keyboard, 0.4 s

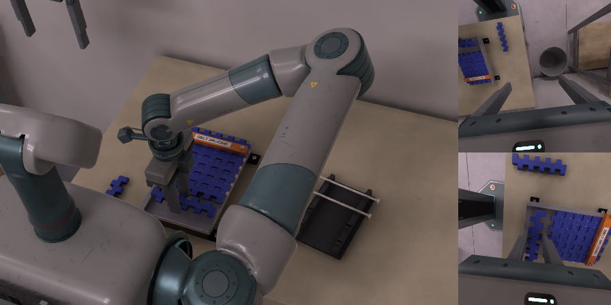R -192 1132 829, 0 100 0, 37 0 93, 36. L -447 905 1120, 0 100 0, -93 0 38, 128. Base. Camera 1215, -6 76 64, 100 8 0

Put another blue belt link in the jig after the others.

R> f1 w2 x10
